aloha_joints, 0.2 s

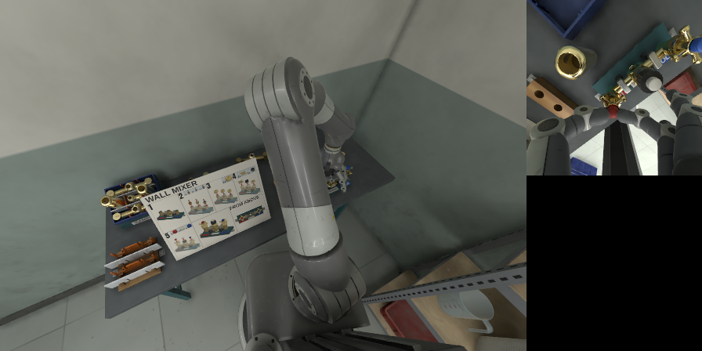R joints -25 39 -57 117 23 59 46, 473 -178 120, -8 -2 -100, -44 -90 6, 11, tips 0 -20 156, 30 95 176, 0 14 159, -30 95 176. Torso joints 810. Camera 10 149 820, 59 -8 -80, -13 -99 0
[-0.437, 0.682, -0.999, 2.046, 0.397, 1.029, 0.802, 0.07, 0.000, -0.020, 0.156, 0.030, 0.095, 0.176, 0.000, 0.014, 0.159, -0.030, 0.095, 0.176, 0.810]

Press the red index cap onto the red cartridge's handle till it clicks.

[-0.432, 0.692, -0.992, 2.044, 0.398, 1.026, 0.802, 0.00, 0.000, -0.002, 0.148, 0.030, 0.095, 0.176, 0.000, -0.014, 0.142, -0.030, 0.095, 0.176, 0.809]
